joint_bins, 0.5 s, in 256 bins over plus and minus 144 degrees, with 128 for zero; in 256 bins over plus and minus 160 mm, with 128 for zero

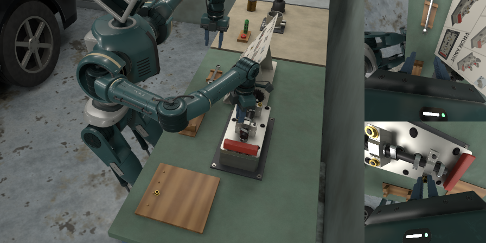R joints 92 23 -83 83 -89 98 28, 507 -84 994, -1 0 -100, 54 -84 0, 12. L joints 140 65 -116 129 -62 94 -30, 314 254 1082, -1 0 -100, 100 0 -1, 47. Torso joints 377. Base. Camera 616 -1061 1823, -24 71 -66, 95 32 0

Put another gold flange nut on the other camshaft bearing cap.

130 128 126 128 130 127 185 1 128 128 128 128 128 128 128 108 125 128 128 128
